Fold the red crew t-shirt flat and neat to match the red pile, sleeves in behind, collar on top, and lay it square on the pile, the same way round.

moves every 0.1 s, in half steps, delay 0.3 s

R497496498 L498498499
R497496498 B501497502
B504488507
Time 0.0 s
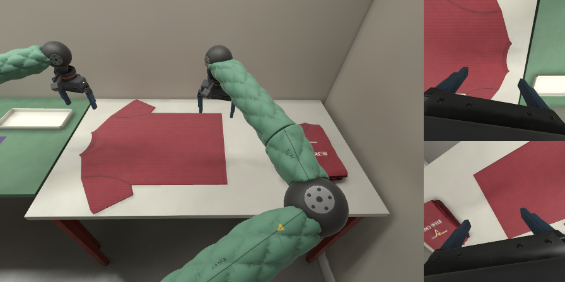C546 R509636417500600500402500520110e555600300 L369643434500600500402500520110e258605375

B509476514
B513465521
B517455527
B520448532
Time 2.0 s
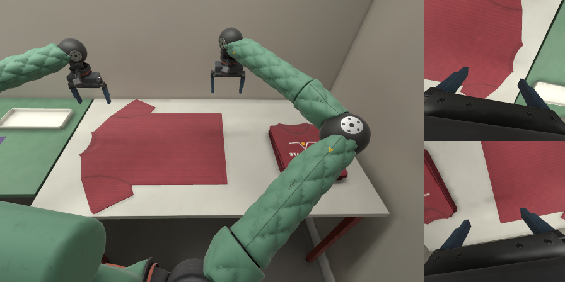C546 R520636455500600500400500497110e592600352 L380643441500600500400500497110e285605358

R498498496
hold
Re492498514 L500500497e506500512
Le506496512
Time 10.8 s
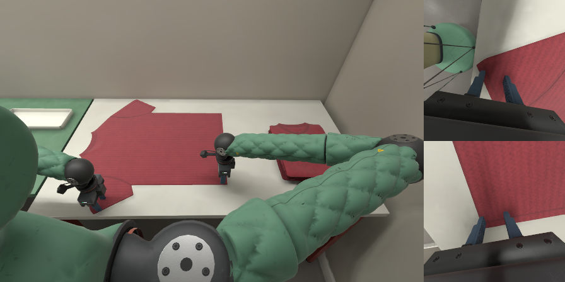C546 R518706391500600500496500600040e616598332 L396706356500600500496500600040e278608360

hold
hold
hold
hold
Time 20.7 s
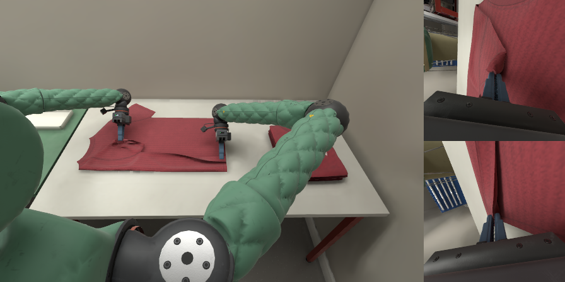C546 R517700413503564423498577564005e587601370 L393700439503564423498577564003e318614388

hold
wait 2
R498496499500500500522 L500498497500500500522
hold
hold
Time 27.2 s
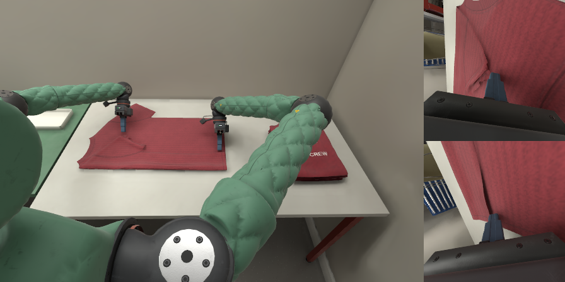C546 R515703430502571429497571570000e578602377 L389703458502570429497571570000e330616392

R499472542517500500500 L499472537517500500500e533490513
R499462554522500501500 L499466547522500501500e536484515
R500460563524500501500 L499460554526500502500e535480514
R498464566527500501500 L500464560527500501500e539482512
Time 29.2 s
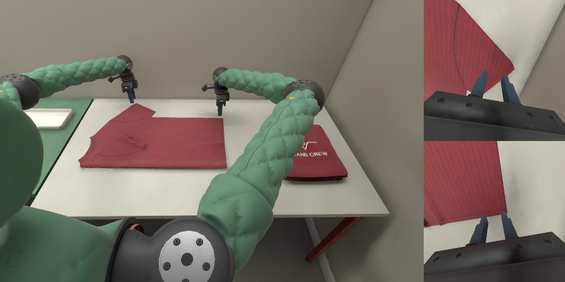C546 R516691489500600498497502600030e571593382 L391691513500600498496502600032e344604398

L498498496
hold
R500502497 L500502497
R500508497 L498510499
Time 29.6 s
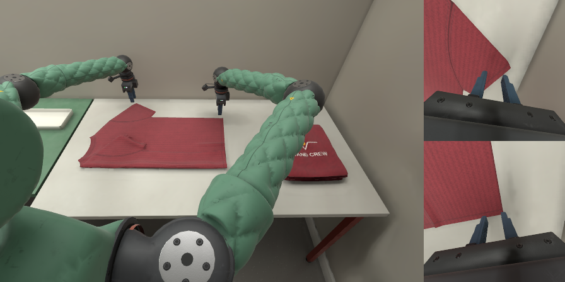C546 R516691490500600500497500600030e571593382 L391691514500600500496500600032e344604398

R498520499 L496520502
R498528499 L495528504
R500538500 L496536505e574548511
R502538501 L495540504
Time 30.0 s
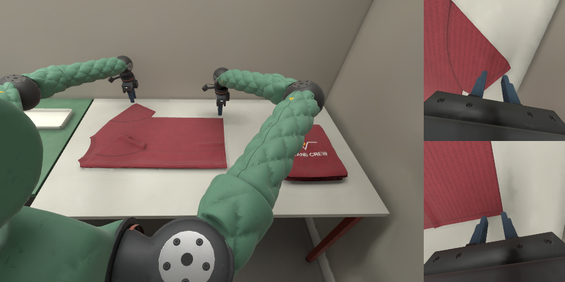C546 R516693490500600500496500600030e571594382 L391693514500600500496500600032e346606398

R501538498 L495536504
R500532497 L495532504
R498520499 L496522502
R498512499 L495514496
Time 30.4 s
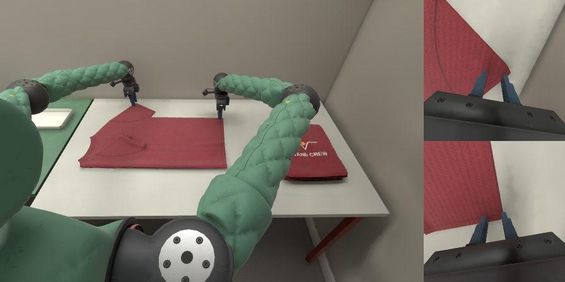C546 R516701490500600500497500600030e569599383 L390701516500600500496500600032e351611398

R498506499
L496502495
L498502496
hold
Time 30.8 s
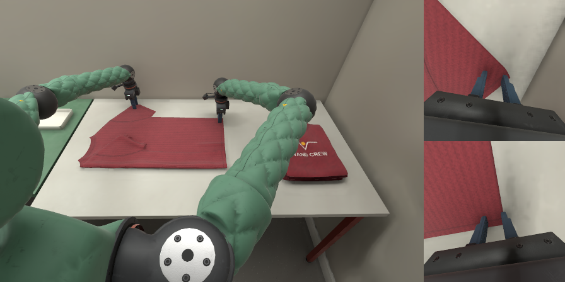C546 R516706490500600500497500600030e568601384 L390706517500600500496500600032e354614399

R500500497500500500497 L499502494499500502497
hold
R498500499500500500497
hold
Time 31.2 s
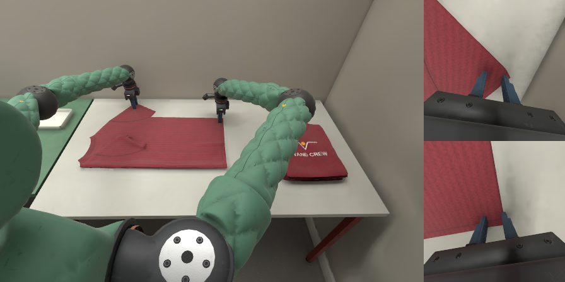C546 R516706491500600500497500600028e568602384 L390706517500600500496500600032e355615399

R497500498501500498497 L498502493500500500497
hold
R500500497500500500497 L498502493500500500497
hold
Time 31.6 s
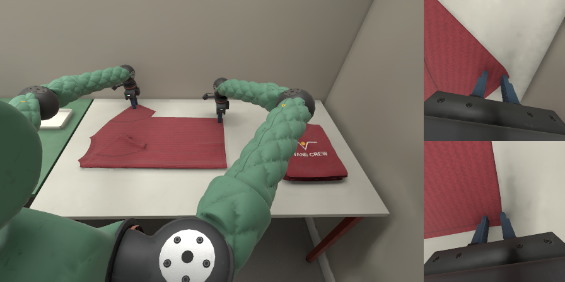C546 R516706491500600499497501600023e568602384 L390706517500600500496500600027e355615399

R500500497500500500497 L499502494500500500497
hold
R500500497500500500497 L498502493500500500497
hold
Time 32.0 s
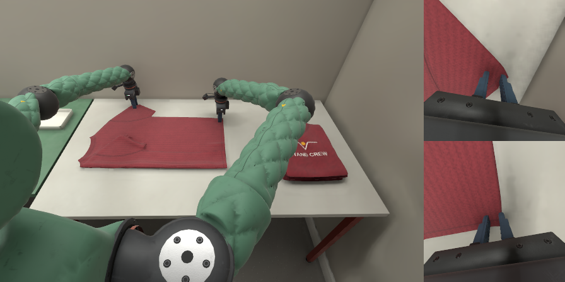C546 R516706491500600499497501600018e568602384 L390706518500600500496500600022e355615399

R500500497501500498497 L498502493500500500497
hold
R500500497502500501497 L498502493500500500497
hold
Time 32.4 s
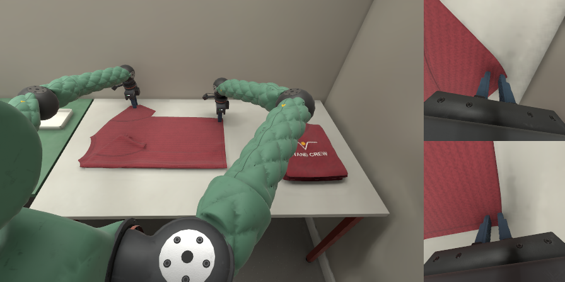C546 R516706491500600499497501600014e568602384 L390706518500600500496500600017e355615399

R500500497500500500497 L498502493499500502497
hold
R498500496500500500497 L498502493500500500497
hold
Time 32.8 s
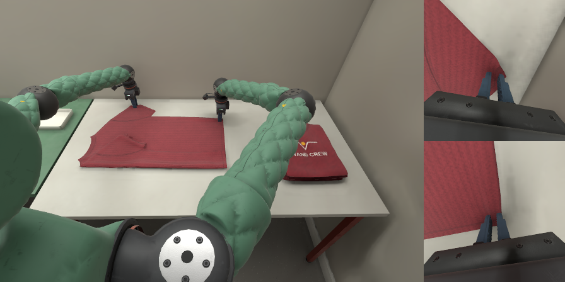C546 R516706491500600500497500600010e568602384 L390706518500600500496500600013e355615399

R500500497500500500497 L498502493500500500497
hold
L498502493500500500497
hold
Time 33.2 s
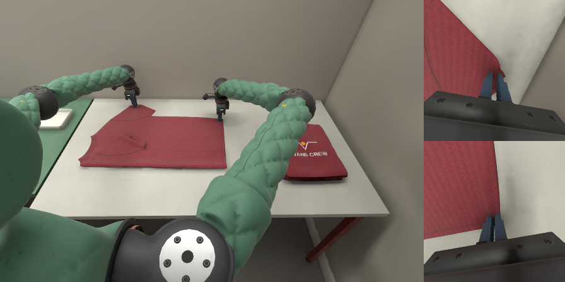C546 R516706491500600500497500600003e568602384 L390706518500600500496500600005e355615399

hold
R497500498501500498506
hold
L498502493500500500506
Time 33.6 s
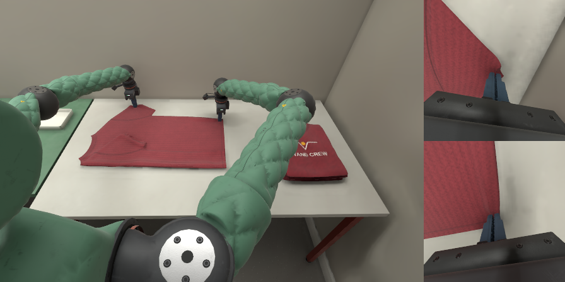C546 R516706491500600500497500600003e568602384 L390706518500600500496500600002e355615399

R500500497500500500506
hold
hold
hold
R498496496500500500490 L498492493502500501490
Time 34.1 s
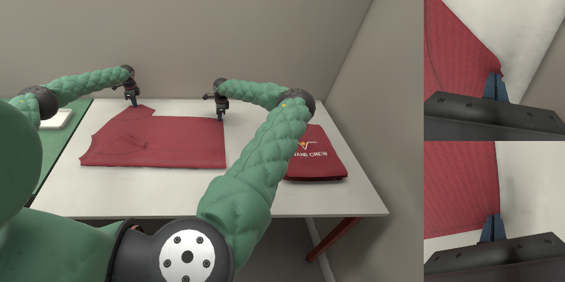C546 R516706491500600500497500600004e568602384 L390706517500600500496500600002e355615399

R499490494503500500500 L499482492
R498482493506500499500 L498466489504500501500
R499476492507500500500 L498452486507500500500
R498470489507498500500 L494440481510500500500e474470495
R498468489510500500500 L498434476511500498500e471464498
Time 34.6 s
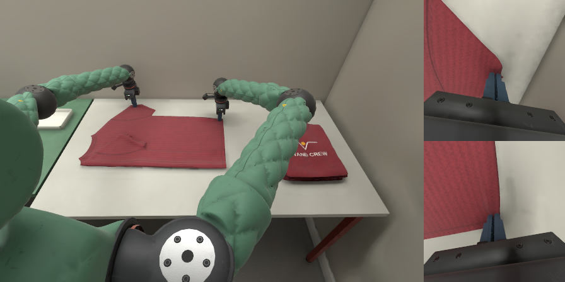C546 R516705490500600501497499600003e570600383 L390704517500600500496500600002e351612398

R497470488510500500500e502492501 L499432472510500500500
R499476484510500500500 L500436467508500499500
R501476486512500501500 L498440466510500500500
R502478484510500500500 L496444462510500500500
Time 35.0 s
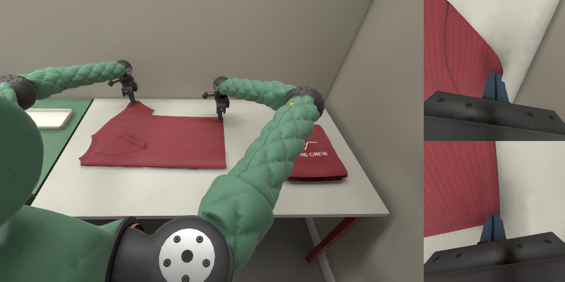C546 R516700489500600508497492600003e574596380 L390692513499600508497492600002e337600396

R499478482511500498500 L498446456510500500500
R497476480513500500500 L497444450511500498500e460468483
R497478478514500501500 L499448444513500500500e462466481
R500480477512500501500 L499454442513500500500e463468479
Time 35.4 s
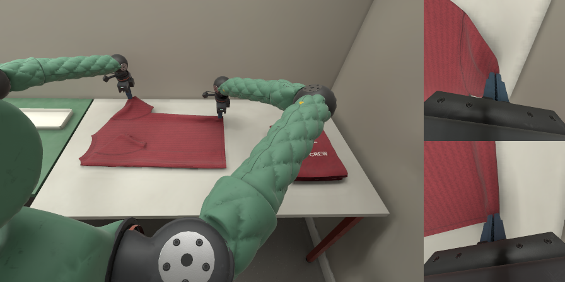C546 R516696486499599515496485599003e580593376 L390681506499599516496484599002e324589391

R501484476513500500500 L499464439513500500500
R498484476514500501500 L497468438513500500500
R497486475516500502500 L498474433514500501500
R498488473517500500500 L497476430514500501500e464482475
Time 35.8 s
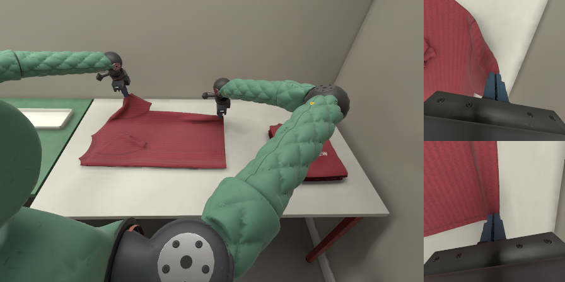C546 R516692482499597524497476597003e586590370 L390671495499597525496475597002e312579384

R499490472516500499500 L499480429516500499500e468480476
R499492472514500501500 L500484430516500499500
R499494472517500500500 L499494429517500500500
R499496472517500500500e511504488 L499502429516500502500
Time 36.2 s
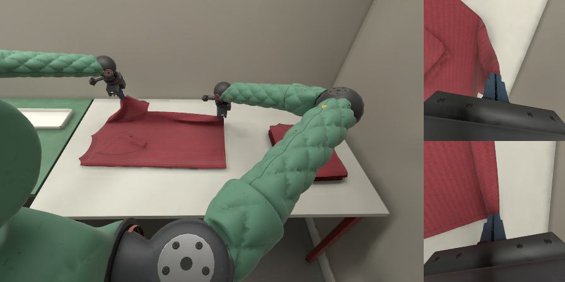C546 R516690477499593536497464593003e592589365 L390666482498594535497465593002e301573377

R499498472517500500500e511508488 L499506429516500499500
R499498474517500500500 L499510432516500499500
R501500473517500500500 L496516432517500500500
R499500474517500500500 L498518436517500500500
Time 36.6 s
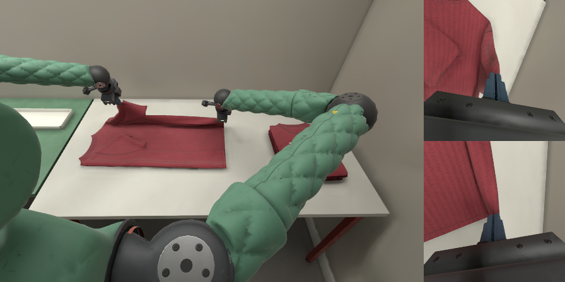C546 R516689471498588547497453588002e597589359 L390665465498588548497452588002e293571371

R499504474517500500500 L499522439517500500500e483524492
R498508476517500500500 L499528439517500500500e488528496
R498508479518500499500 L497534440517500500500
R498510479519500502500 L498540443517500500500
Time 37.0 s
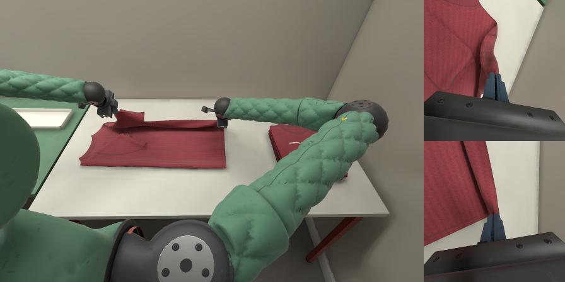C546 R517690466498582557497443582002e602593353 L390669454498582557497443582002e287575366

R497510480519500502500 L498542446517500500500
R498512479517500500500 L500546447517500500500
R497512480516500499500 L499552452514500501500e502556507
R498514483516500499500e500526500 L500556457514500501500e503554510
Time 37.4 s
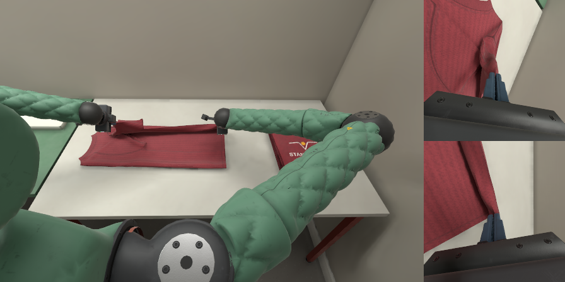C546 R517692462497574567498433574002e606599349 L390676442498574567497433574002e283583365

R498516486513500500500 L500552467513500500500e506550509
R497514490512500501500 L499548474512500501500e509546512
R496514492509500502500e502542494 L497544480509500502500e508542506
R499510494e502558487 L499536484506500499500e507538508
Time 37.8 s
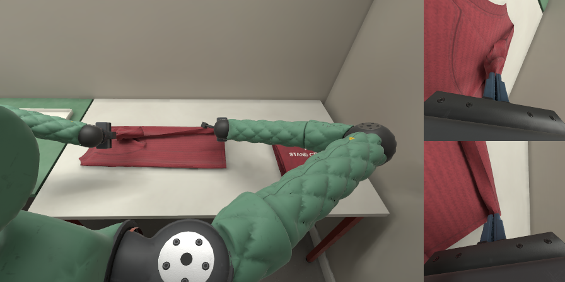C546 R516696458497567575497425567002e607604346 L390688432497567574497426567002e283594365

R498506496504500501500e504570481 L499524492504500498500e508524503
R498504496e504580475 L498516493503500500500
R501502496503500500500e499566482 L498508496
hold
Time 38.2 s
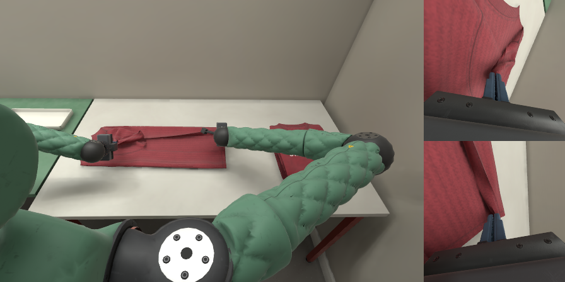C546 R516699457497563578498422563002e609614342 L390697429497563578497422563002e283601366

R498494499
hold
hold
hold
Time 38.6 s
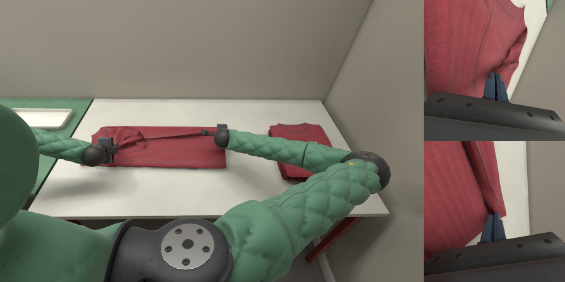C546 R516700457497562578498421562002e610622338 L390698429497562578497421562002e284602366

hold
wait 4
R498496499500500500524 L498498499502500501526
hold
hold
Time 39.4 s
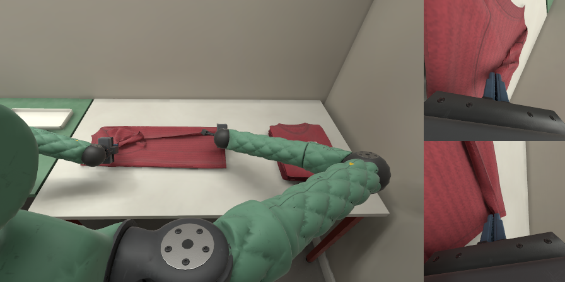C546 R516700457497562578498421562002e610622338 L390698429497562578497422562002e284602366

hold
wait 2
R498496496 L499496492
R499496492 L500496477
R499496482498500499500 L499492462497500498500
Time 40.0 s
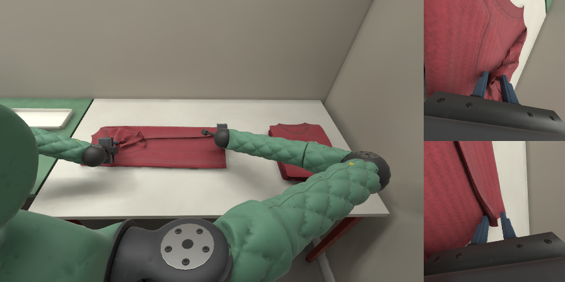C546 R516700457497562578498422562026e610621338 L390698429497561579498421561028e284602366

R499494474 L499482449491500498500
R499492469496500499500 L499470449483500500500e492470494
R499490464493500500500e497502500 L500460457474500501500e495450496
R499486464493500500500e505486496 L501456473470500500500e497442498
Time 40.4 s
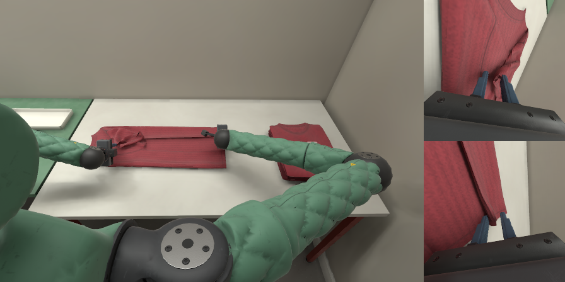C546 R516699454497563578498422563026e611621337 L390697422497564577497423564028e282602364

R501478468493500500500e505480496 L500456487468500499500
R498474476490500500500e502484501 L499462494467500497500
R497474488488500499500 L498468499466500499500
R497470500490500500500 L496468505468500499500
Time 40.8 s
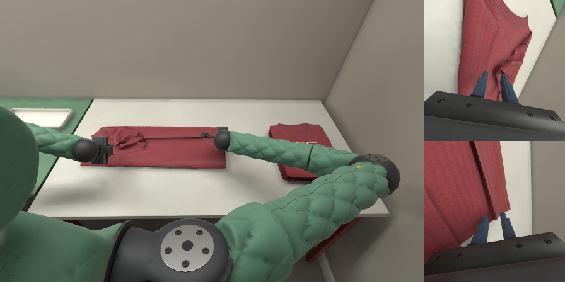C546 R517697447497566575498425566026e613618334 L391689416497577563497437577028e280590363

R497470508490500500500 L497472510470500500500
R497472510490500500500 L498480513473500499500
R496476512493500500500 L499486514481500498500
R496484509496500499500 L499490512488500499500
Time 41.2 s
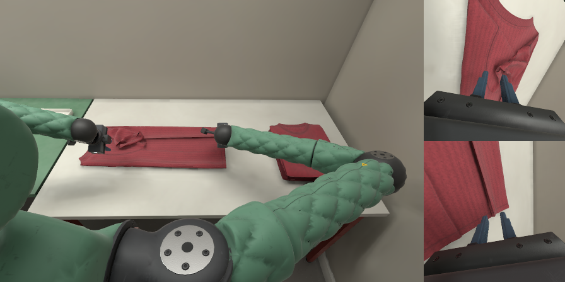C546 R517692447497572569498431572026e613615334 L390683417498590544497456590028e281581362

hold
L498496499498500499500
hold
hold
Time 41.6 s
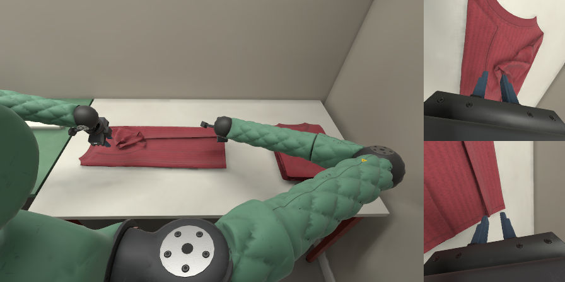C546 R516689449498575567497433574026e613613336 L391681420499594534497466594028e282578362

R498498509500500500474 L499498502499504502510
R498500523 L498498506496508502500
R496502535 L499498512493516502500e514490511
R495504539 L498500516492522504500
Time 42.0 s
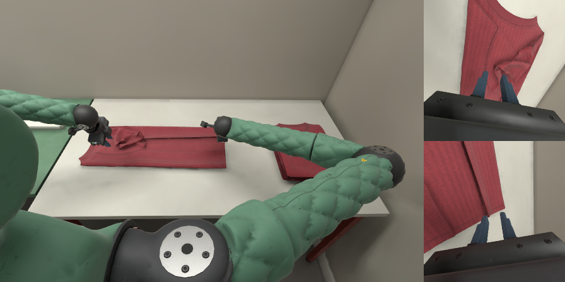C546 R516689450498575567497433574026e612613337 L391681420499594534498466594028e282578362

R495504536e479502534 L498500519491524506500
R494508531 L498502519491526506500
R495516526 L498500519489526504500
R496524525 L498500516489528504500
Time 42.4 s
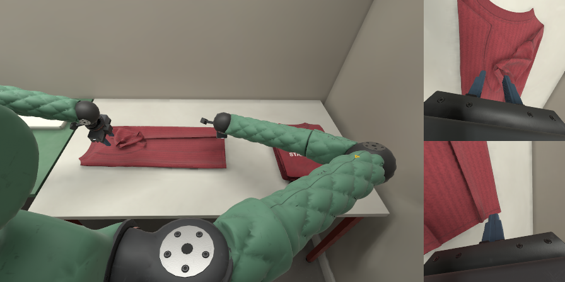C546 R515691458497575566497433575000e609614342 L391682423501596528512472595038e284576364

R496532522 L498502516491528506500
R495536516 L499504514491528506500
R497530508 L499504514488528506500e528498523
R496520495 L498502513488526506500
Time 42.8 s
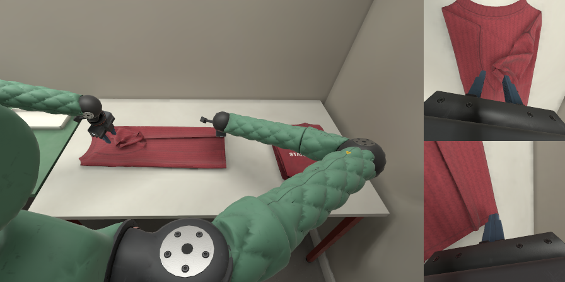C546 R515696463497575566497433575000e606616346 L391682427502598521532480593038e286575365

R500512480 L499502512489526504500
R500506467 L498504509489526504500
R499498464 L497506508492524504500
R499498462 L498508509492524504500
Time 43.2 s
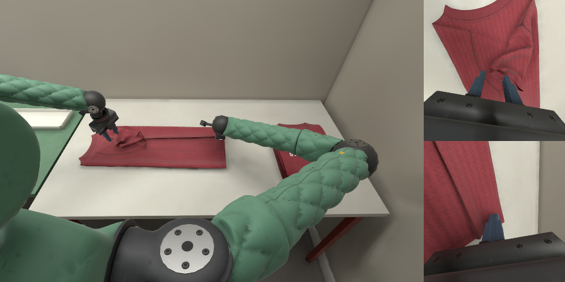C546 R515702463497575566497434575000e605619346 L391684431501599512550489586038e290574368

R500498460e506498492 L498514509493520502500
R500498457 L500520507492516501500
R499496459 L498524506493516500500e520522520
R499496462 L498526506494514501500e520522520
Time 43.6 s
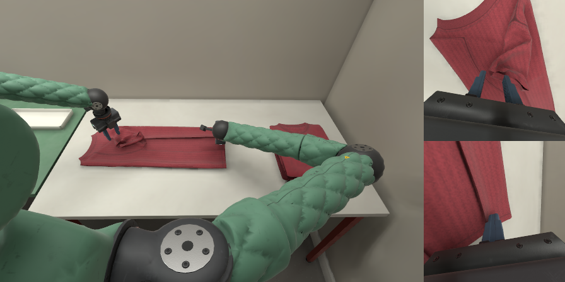C546 R515702456498575567498433574000e608619342 L391686433500600505564496577038e292576371

R500496467 L499526502496512499500e521520518
R500498470 L498528499497508500500e520524517
R500492477 L498524499
R500482483497500500500 L498526499500502500500
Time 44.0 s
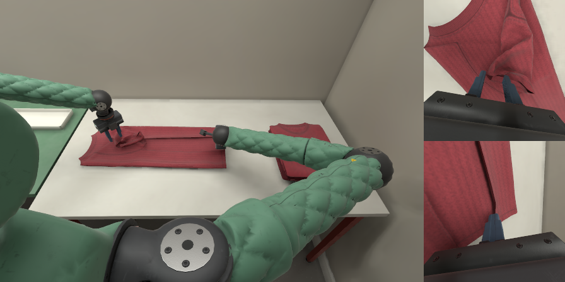C546 R515702448498574567497433574000e611618338 L391692434500600500572500570038e295579373

R498472486496500499500 L497528498
R497462488496500499500 L497526498
R497462490 L498518499
R499466494498500499500 L500510497
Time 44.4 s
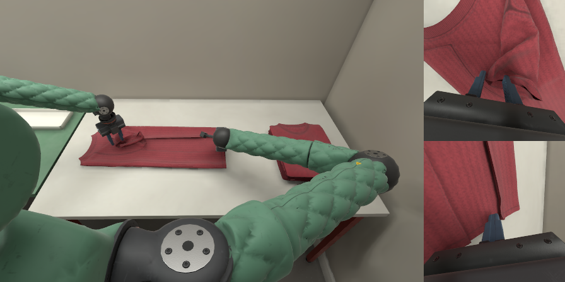C546 R515699444497576565497434575000e612617336 L391698434500600500573500568038e296582375

R498480496 L500504497
R498490499
hold
hold
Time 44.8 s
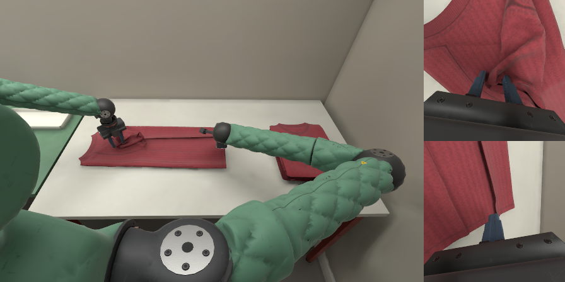C546 R515693443498577564497436576000e613615335 L391701434500600500573500568038e296584375

L497498498500500500462
hold
hold
hold
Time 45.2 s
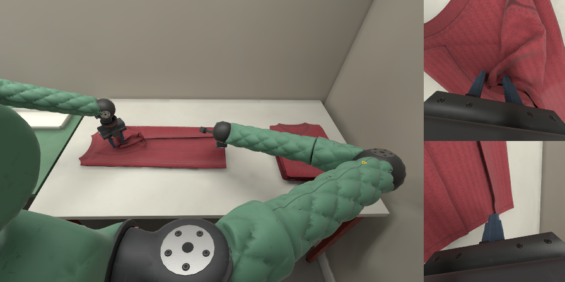C546 R515693443498577564497436577000e613615335 L391701434500600500573500568038e296584375

hold
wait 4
L496492495503498500500
L493486490503496500500
L489480484506492499500
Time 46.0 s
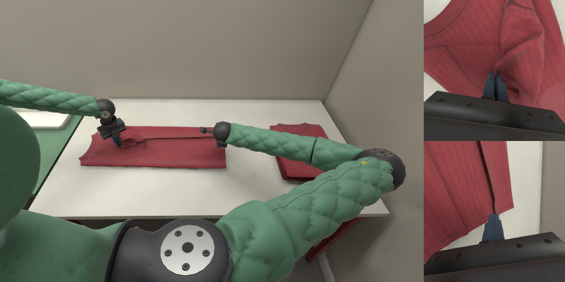C546 R515693443498577564497436577000e613615335 L391701434500600500573500568004e296584375

L487478480510490500500e492484491
L487482478510490500500e490486490
L485488476510490500500e486498489
L487494478510488500500e481514488
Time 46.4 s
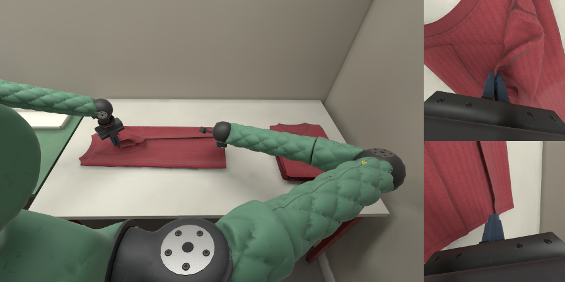C546 R515693443498577564497436577000e613615335 L389698432500600504570497572004e293581373

L490496477511488498500e480524487
L488500479510488497500e476532485
L488500479510486497500e476530485
L490500480510488497500e487524490
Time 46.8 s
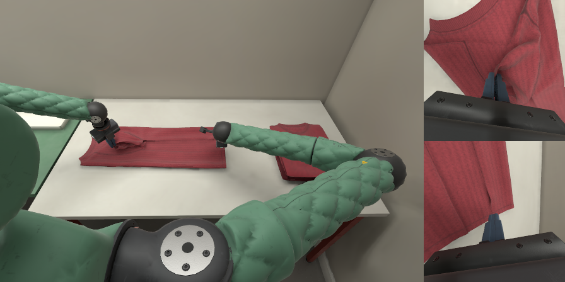C546 R515693443498577564497436577000e613615335 L387697427499599512564491576004e288582369

L493498482510490500500
L494500485507492500500
L496498492506494499500
L498500493501496498500
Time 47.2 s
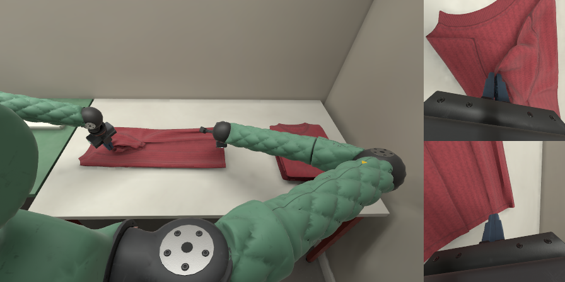C546 R515694443498577564497436577000e613615335 L385697423499598519557485581004e283586365

hold
hold
hold
hold
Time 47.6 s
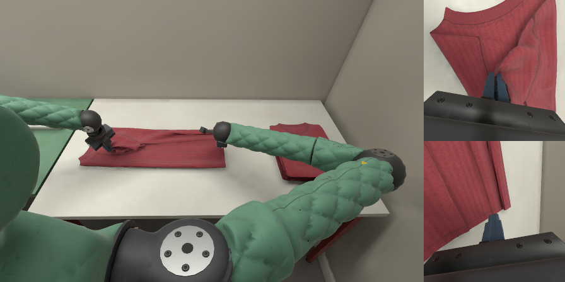C546 R515693443498577564497436577000e613615335 L385698422499598520554483582004e282586364

hold
L500492500
L502484501
L504476505
L506468509497498500500
L509460514
L510454520496498499500
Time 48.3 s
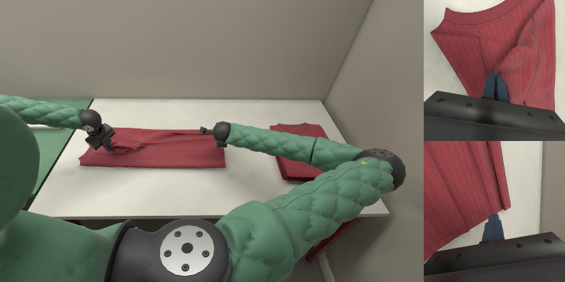C546 R515693443498577564497436577000e613615335 L385695423499598520554483582004e283585364

L508448526496498499500e516480512
L506446532494496498500e518478513
L504446538494496498500e521480516
L505450544496496499500e524486518
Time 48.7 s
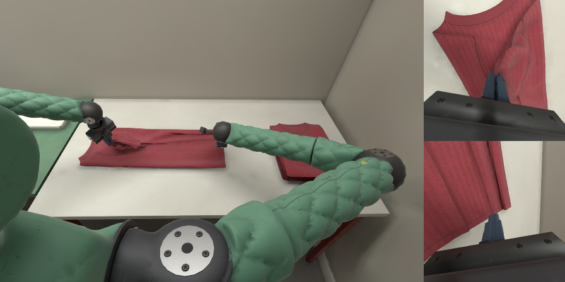C546 R515693443498577564497436577000e613615335 L387686428499599517553486583004e285581365

L505452546496498499500e527490521
L505456549494498501500e532490524
L503460552493496500500e535492527
L503468552
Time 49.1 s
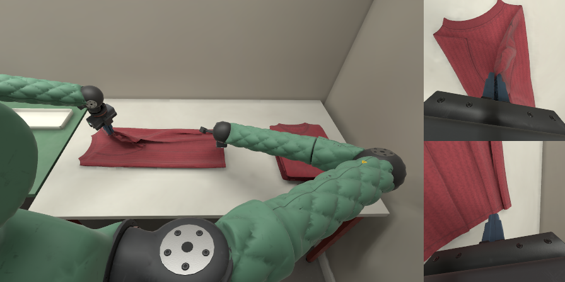C546 R515694443498577564497436577000e613615335 L389677435500599514551489585004e288576367

L499472557496496499500
L500474560496496499500
L500478563496496499500e545506534
L499480564494498501500e548510536
